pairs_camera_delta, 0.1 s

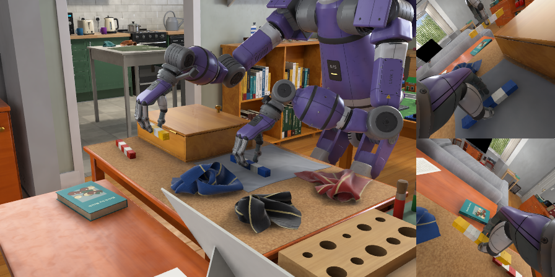R -160 -34 1221, 1 96 30, -83 17 -54, 15, tips 15 29 125, 21 59 126, 4 58 125, -12 58 122. L 120 62 1238, 0 96 30, 89 -14 43, 34, tips 15 -22 124, 21 -72 126, 4 -71 125, -13 -72 121. Base. Camera 1239, -1 -95 -30

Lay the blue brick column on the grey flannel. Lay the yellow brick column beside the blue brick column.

R: position x=+0 y=+0 z=+0 rotation rx=-0.1 ry=+0.1 rz=+0.0 grip=-15 thumb thumb_x=+1 thumb_y=+18 thumb_z=-5 index index_x=-1 index_y=-11 index_z=-4 middle middle_x=+0 middle_y=-6 middle_z=-2 ring ring_x=-1 ring_y=-2 ring_z=-1 | L: position x=+2 y=-17 z=-8 rotation rx=+0.0 ry=+0.0 rz=-0.1 grip=+1 thumb thumb_x=+0 thumb_y=+0 thumb_z=+0 index index_x=+0 index_y=+0 index_z=+0 middle middle_x=+0 middle_y=+0 middle_z=+0 ring ring_x=+0 ring_y=+0 ring_z=+0
